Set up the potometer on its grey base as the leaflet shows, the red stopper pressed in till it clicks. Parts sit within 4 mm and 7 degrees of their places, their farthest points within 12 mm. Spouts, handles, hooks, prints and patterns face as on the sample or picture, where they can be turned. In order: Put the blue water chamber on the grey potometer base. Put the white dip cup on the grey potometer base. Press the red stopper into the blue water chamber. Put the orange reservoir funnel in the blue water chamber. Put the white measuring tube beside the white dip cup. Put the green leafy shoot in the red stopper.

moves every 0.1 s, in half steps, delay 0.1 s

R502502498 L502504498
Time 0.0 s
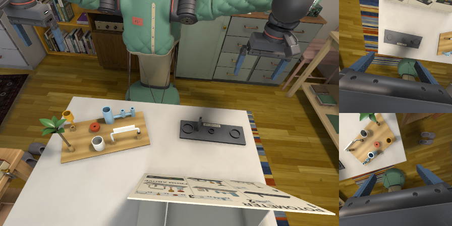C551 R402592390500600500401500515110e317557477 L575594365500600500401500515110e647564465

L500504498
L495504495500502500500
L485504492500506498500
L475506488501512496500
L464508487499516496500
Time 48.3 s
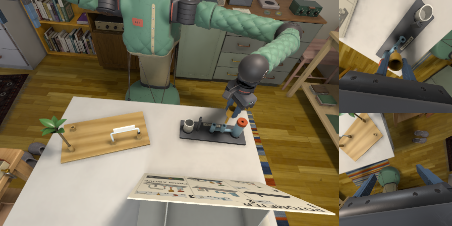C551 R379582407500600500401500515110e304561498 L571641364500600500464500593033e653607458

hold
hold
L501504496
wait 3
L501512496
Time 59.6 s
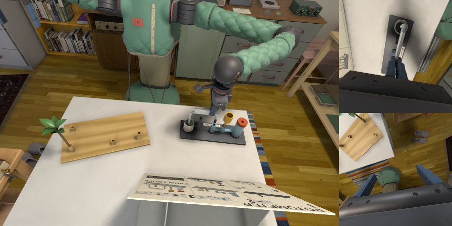C551 R379582407500600500401500515110e304561498 L552644366500600499511501599005e646607449

L505520497502500500500
L505524497
L502524498
L500526498
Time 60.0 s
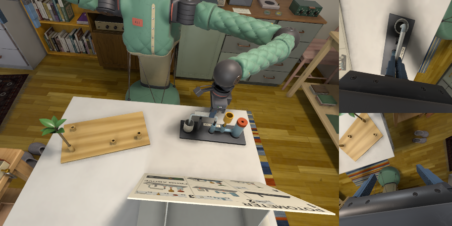C551 R379582407500600500401500515110e304561498 L552648366500600500511500599005e646608449

L500526498
L502530498
L502536498
L502538498
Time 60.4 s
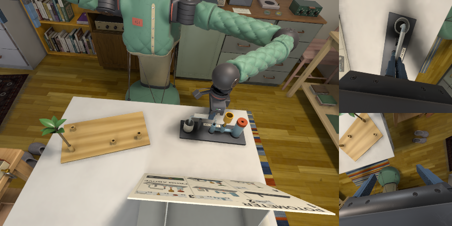C551 R379582407500600500401500515110e304561498 L552651366501600500511500599005e646609449

L500534498
L500528498
hold
hold
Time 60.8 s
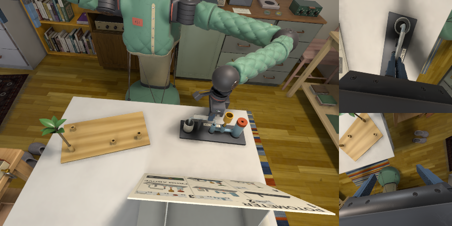C551 R379582407500600500401500515110e304561497 L552653366500600500510500599005e647610449

L502522498
L502516498
L502510498
L500506498500500500519
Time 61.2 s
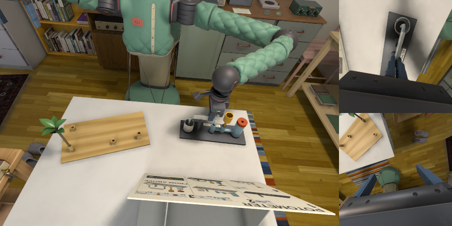C551 R379582407500600500401500515110e304561497 L552653366500600500511500599005e647611449

hold
hold
L502504498
L502498498
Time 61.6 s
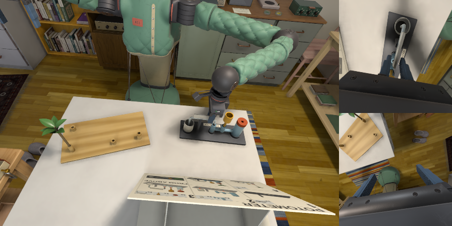C551 R379582407500600500401500515110e304561498 L552653366500600500511500599024e647611449

L502488498
L498474498500498502500e490480488
L479462495501492506500
L456460494501484510500
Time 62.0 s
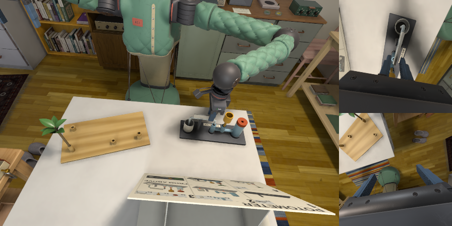C551 R379582407500600500401500515110e304561498 L552649365499600500509500600024e646609449

L432476492500476514500
L415490490499470518500
L409500489499468520500
L409498489499468522500e465500461
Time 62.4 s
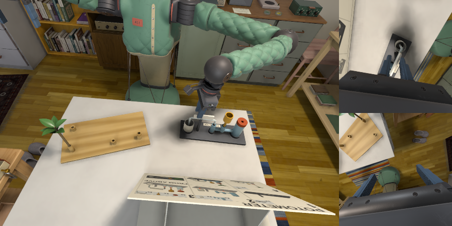C551 R379582407500600500401500515110e304561498 L536643364488599498490500600024e642608443

L407498488497468524500e465494463
L409498489493468521500
L409500489493468519500
L409498487493466521521
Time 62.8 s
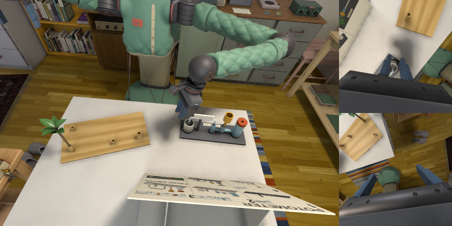C551 R379582407500600500401500515110e304562497 L515642362474596490467501594024e636608436

L409500485491466521500
L409498485489468519500
L411498485487468518500e450498456
L413500485487468518500e446498456
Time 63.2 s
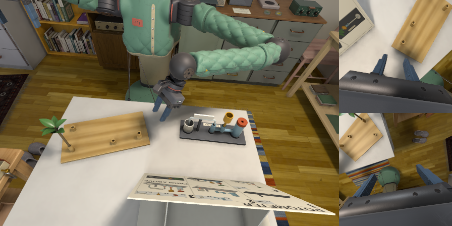C551 R379582407500600500401500515110e304561497 L495642359465591476444500583045e628611429

L411500485485468518500e440498453
L413500485486468516500e433502450
L413496485484466514500e425500447
Re492510513 L415500486484466514500e419502446
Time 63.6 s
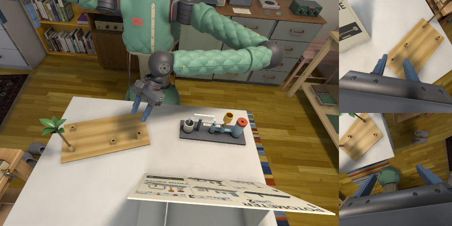C551 R379582407500600500401500515110e304561498 L476641355463583458426500567045e618611421

Re492510513 L415500486482468514500e413504447
L415500486480468511500e405504446
L415500486480466511500
L419502486480466509500
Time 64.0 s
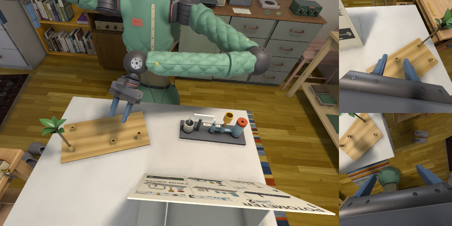C551 R379582407500600500401500515110e304561498 L457641352469573439411501546045e601612411

L421508486481468507500
L419512488479468507500e373510455
L423514489479466505500e366508460
L423514489479466505500e363506466
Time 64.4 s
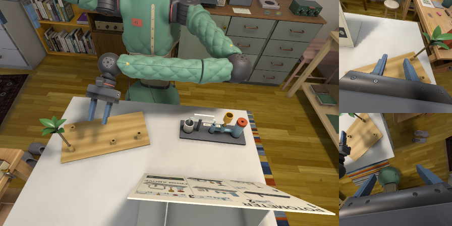C551 R379582406500600500401500515110e304561497 L439643349482561423403501523045e579615401

L423516491479468503500
L426516491480468501500
L426514493478468499500e344512487
Re488516512 L430512494480468499500e349506494
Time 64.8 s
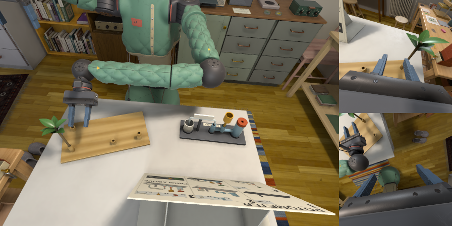C551 R379582406500600500401500515110e304560497 L422646346502548413400501499045e553618396

L442510498484474500500e368506501
L462508498488482498500e404506504
L482500499492490499500
L496502501496496499500
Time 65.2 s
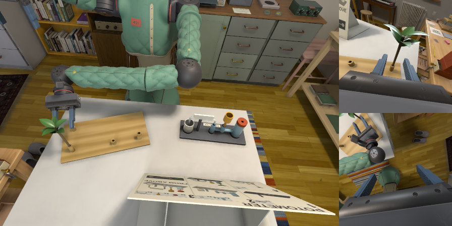C551 R379582406500600500401500515110e305560497 L410649345518538409402501481045e530619395

hold
hold
hold
hold
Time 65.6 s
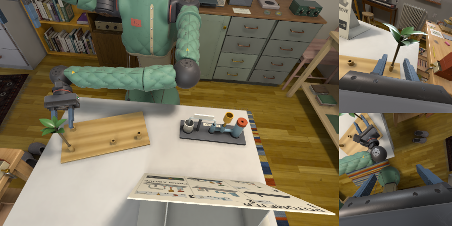C551 R379582407500600500401500515110e305560497 L410648345518537409402501480045e528619395

L499504490
L501506478
L507506467500500502500
L512504461
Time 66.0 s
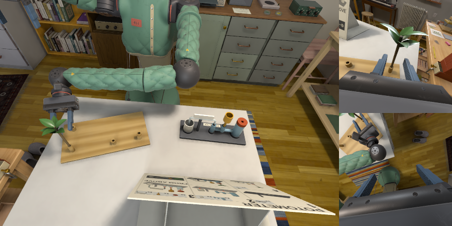C551 R379582406500600500401500515110e305560497 L409649342518537409402501480045e528619395

L511502465e482496501
L509500477e473498502
L505498491e475502502
hold
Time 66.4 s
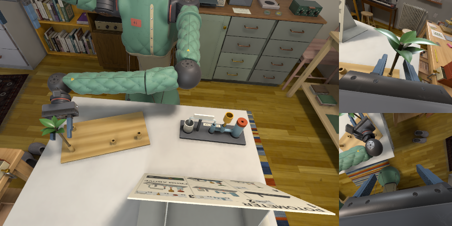C551 R379582406500600500401500515110e305560497 L411649335518537409402500480045e529619395

hold
L502498500500500500462
hold
L502502500
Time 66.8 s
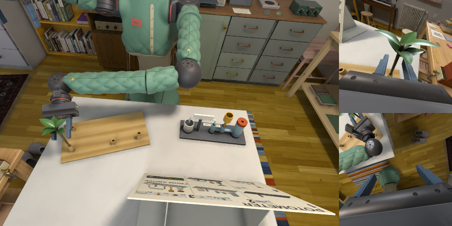C551 R379582406500600500401500515110e305560497 L411649335518537409402500480027e529619395

hold
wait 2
L502498500500500500497
L502488500
L502472502
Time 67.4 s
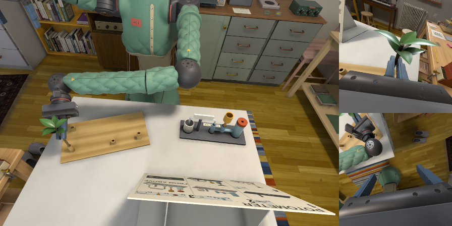C551 R379582406500600500401500515110e305560497 L411649335518537409402500480006e529619395

L502456502
L506446503e478470501
L520440505e492466499
L540440506500502502500e510468499
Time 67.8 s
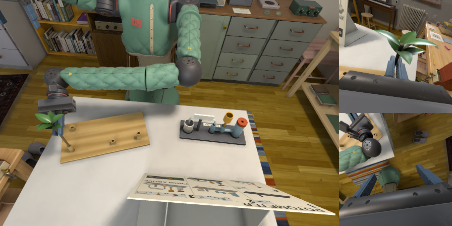C551 R379582406500600500401500515110e305560497 L411641335518537409402500480006e530615395

L567446510500504500500e543474498
L591452513500504500500e564480501
L601448513500504500500e578476503
L599458514500506500500e576482507
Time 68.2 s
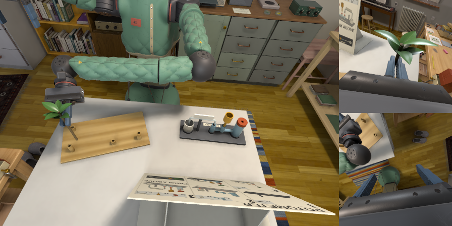C551 R379581406500600500401500515110e305560497 L424628337516537409401500483006e545608395

L597448512500506500500e573470511
L597458512500504500500e575478515
L598454510500504500500e580480518
L597462512502506500500e580484522
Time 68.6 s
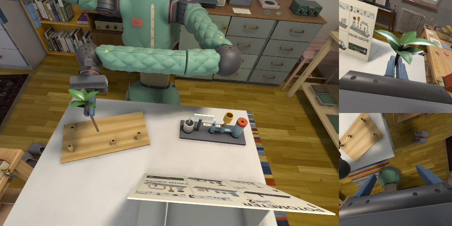C551 R380582407500600500401500515110e305561497 L445618340512537408401500487006e567603398

L603466513500506500500e585484527
L607476516500504500500e590488533
L605482515500504500500e588490537
L609490516500506500500e589498543
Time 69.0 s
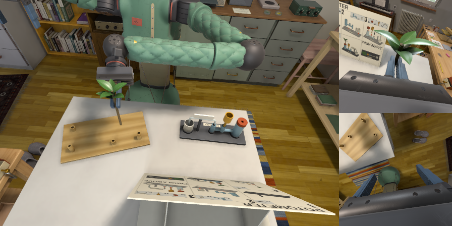C551 R379582406500600500401500515110e304560497 L467611343508538408400500491006e590601406

L607492516500506500500e586504545
L607500516500504500500e590504551
L607502514500504500500e587504557
L611504514500506498500e588510565
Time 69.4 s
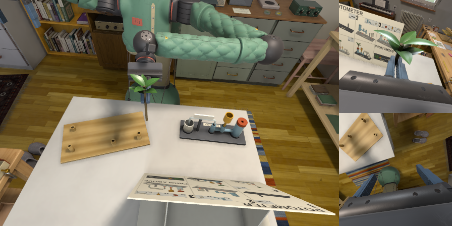C551 R379581407500600500401500515110e304560497 L490609346504537407400500496006e613602418

L611500514500506500500e587508571
L607504514500506500500e582506575
L607502514e574504575
L607502512500504500500e573508581
